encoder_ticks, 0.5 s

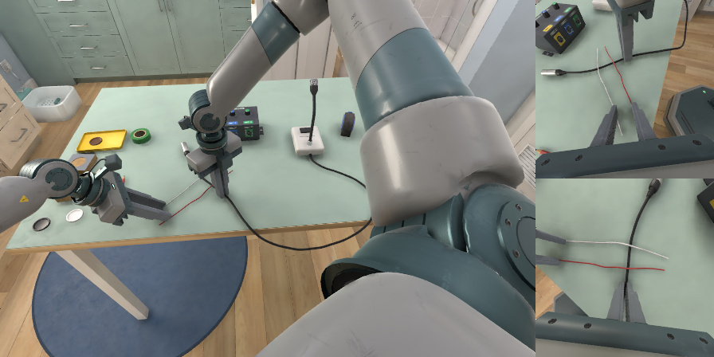R joints -64 140 31 113 95 -45 60, 539 -305 816, 0 0 -100, 3 -100 0, 5. L joints 77 12 -94 82 -82 52 -38, 596 -153 819, -11 -55 -83, -98 20 0, 33. Torso joints 674. Camera 112 -57 1398, 48 -47 -74, -70 -71 0
1317,3646,2406,3335,3126,1537,2728,5,2925,2183,975,2983,1121,2644,1616,33,674

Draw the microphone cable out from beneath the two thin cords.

1342,3531,2366,3252,3178,1505,2517,0,2924,2182,975,2982,1120,2645,1615,33,674
